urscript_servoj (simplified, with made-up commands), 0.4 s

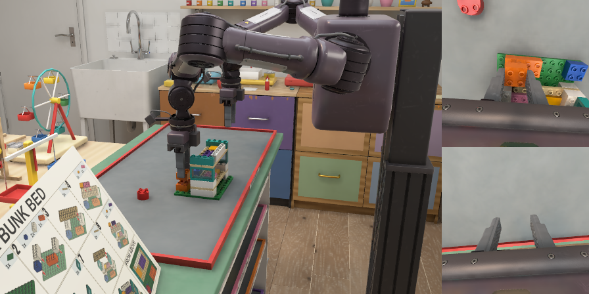R joints 124 52 -128 119 -71 12 -27, 422 -240 116, 0 0 -100, -2 -100 0, 44. L joints 104 29 -115 101 -70 9 -20, 471 116 68, 0 0 -100, -1 -100 0, 30. Torso joints 685. Base. Camera 84 1235 530, 23 -92 -32, -97 -24 0
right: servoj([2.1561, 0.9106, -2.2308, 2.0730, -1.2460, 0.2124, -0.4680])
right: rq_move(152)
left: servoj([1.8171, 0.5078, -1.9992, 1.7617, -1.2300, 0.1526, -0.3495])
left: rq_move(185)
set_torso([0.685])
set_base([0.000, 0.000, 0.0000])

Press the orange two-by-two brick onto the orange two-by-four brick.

right: servoj([2.1544, 0.9061, -2.2281, 2.0724, -1.2454, 0.2136, -0.4637])
left: servoj([1.8176, 0.5126, -2.0008, 1.7624, -1.2296, 0.1519, -0.3536])
left: rq_move(208)
set_base([0.000, 0.000, -0.0004])
